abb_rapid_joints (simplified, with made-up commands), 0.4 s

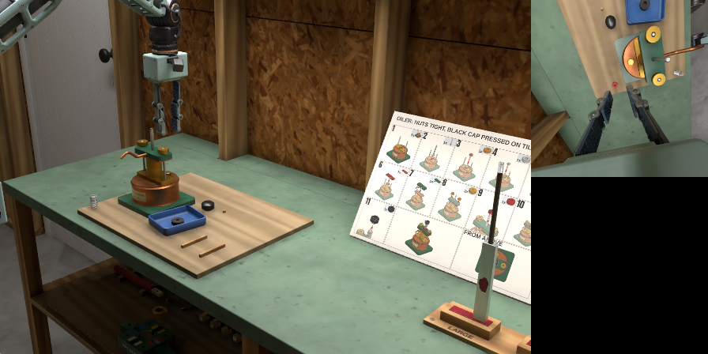R joints -3 54 20 64 -18 65 -67, 642 151 189, -1 0 -100, -100 0 1, 34. Torso joints 428. Base. Camera -305 -1130 650, 66 66 -36, 70 -71 0
MoveAbsJ [-3.0,54.0,20.4,64.2,-17.6,65.4,-66.6], v10, fine, tool0;
g_MoveTo 33.6;
Set_torso [427.8];
Set_base [0.0,0.0,0.0];

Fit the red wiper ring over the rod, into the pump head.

MoveAbsJ [-6.3,66.1,18.8,56.3,-19.0,60.6,-65.8], v300, fine, tool0;
Set_base [0.0,0.1,0.0];
